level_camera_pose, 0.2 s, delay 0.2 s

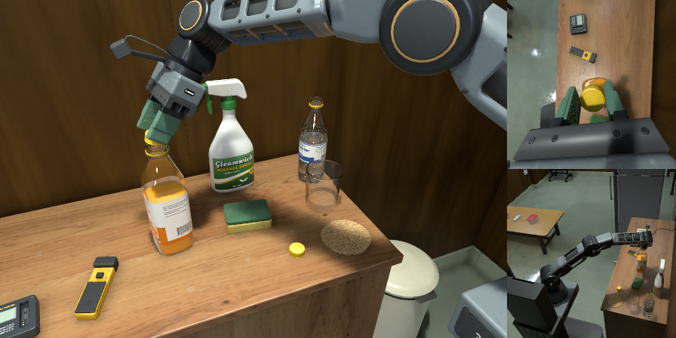R -171 295 566, -50 80 -32, -52 2 86, 40. Camera 550, -1 55 83, 100 2 0
R457574391450580468448502586040

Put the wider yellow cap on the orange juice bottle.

R456575391461588474448502585001
